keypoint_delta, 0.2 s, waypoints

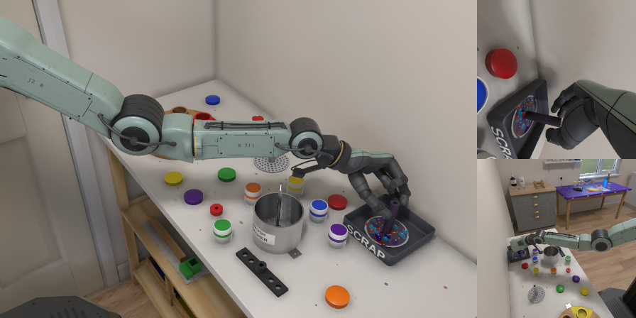R 355 711 754, 55 62 -56, 73 -2 69, 34, tips 19 30 148, 31 83 150, 8 83 150, -14 48 78. Base. Camera 796, 1 61 79, 100 -2 0

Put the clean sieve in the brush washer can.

R489488511497501497503501503t500500500i500500500m500500500r500500500 B500500500
